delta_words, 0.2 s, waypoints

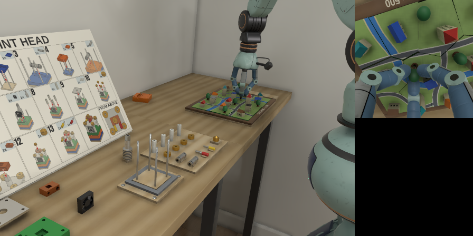R 262 333 1169, 0 100 0, -96 0 -26, 12, tips 0 -14 147, 12 7 147, -12 7 146. Base. Camera 380, 2 36 93, 100 -7 0

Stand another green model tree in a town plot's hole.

R down 5 close 12t500505498i493496496m506497497
